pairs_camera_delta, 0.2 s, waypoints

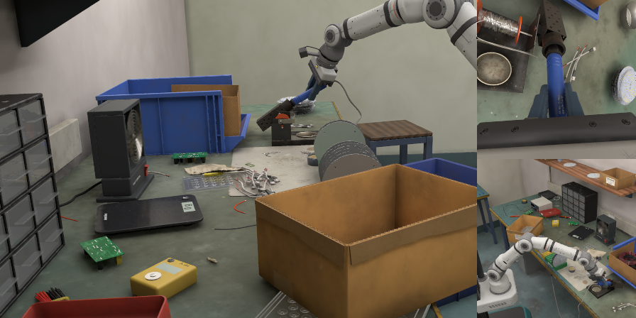R 235 -213 1845, -30 71 64, -21 -70 68, 22. Camera 1201, -5 -96 -27

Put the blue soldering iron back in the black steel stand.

position x=-2 y=+1 z=+0 rotation rx=+0.0 ry=+0.0 rz=+0.1 grip=-22
